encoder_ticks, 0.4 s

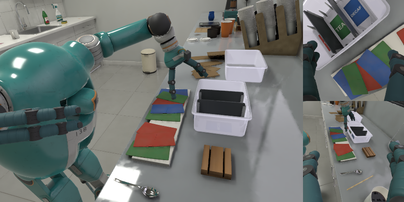R joints 26 58 57 130 127 -87 66, 308 -273 293, 41 87 -29, 91 -34 25, 126, tips 0 -75 146, 12 74 147, -12 74 147. L joints 100 72 -56 123 -99 94 -60, 487 185 142, 41 2 -91, -63 -72 -30, 126, tips 0 75 145, 12 -74 147, -12 -74 146. Torso joints 439. Base. Camera 575 -499 482, -28 81 -51, 96 29 -8
2345,2712,2699,3528,3496,1055,2797,126,0,-75,146,12,74,147,-12,74,147,3181,2862,1406,3447,927,3119,1362,126,0,75,145,12,-74,147,-12,-74,146,439,0,0,2048

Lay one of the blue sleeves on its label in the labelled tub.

2345,2713,2699,3529,3496,1055,2797,126,0,-75,146,12,74,147,-12,74,147,3170,2888,1417,3490,1017,3134,1201,126,0,76,146,12,-74,147,-12,-74,146,439,0,0,2048
